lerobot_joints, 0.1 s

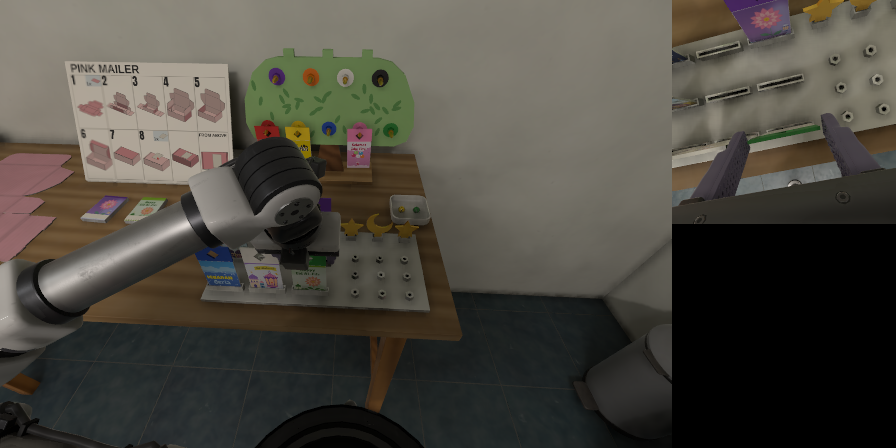R joints -87 96 58 145 79 92 122, 558 59 875, 38 -1 -92, -3 -100 0, 69. Torso joints 447. Base. Camera 252 2 1242, 72 2 -69, 3 -100 0
{"j1.pos": -87.4, "j2.pos": 95.5, "j3.pos": 57.6, "j4.pos": 144.6, "j5.pos": 79.1, "j6.pos": 91.8, "j7.pos": 121.7, "grip.pos": 63, "t1.pos": 446.7, "forward.pos": 0.0, "left.pos": 0.0, "turn_left.pos": 0.0}

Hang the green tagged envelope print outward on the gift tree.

{"j1.pos": -87.4, "j2.pos": 95.5, "j3.pos": 57.7, "j4.pos": 144.6, "j5.pos": 79.4, "j6.pos": 91.7, "j7.pos": 121.7, "grip.pos": 63, "t1.pos": 446.7, "forward.pos": 0.0, "left.pos": 0.0, "turn_left.pos": 0.0}
